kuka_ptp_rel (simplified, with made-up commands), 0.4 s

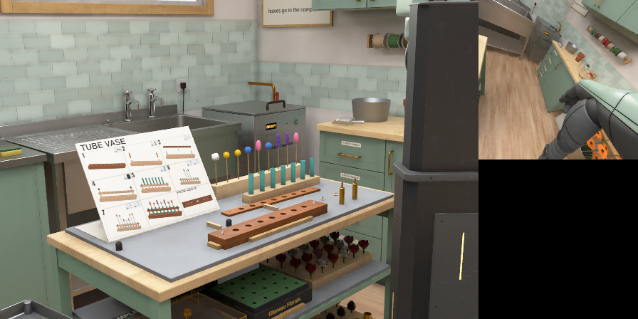R joints 46 50 93 28 -113 -28, 596 -394 307, 0 0 -100, 100 0 0, 106, tips 19 -13 148, 25 125 149, 5 99 146, -16 108 146. Torso joints 652. Base. Camera -1382 484 592, 98 0 -22, 0 -100 -1

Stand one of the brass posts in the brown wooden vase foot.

PTP_REL {A1 0.03, A2 -0.01, A3 0.08, A4 0.03, A5 -0.04, A6 0.02}
GRIP(81.0)
SET_index({index_x -2.6, index_y 0.0, index_z -1.0})
SET_middle({middle_x 1.8, middle_y -20.5, middle_z -37.2})
SET_ring({ring_x 2.9, ring_y -28.4, ring_z -56.6})
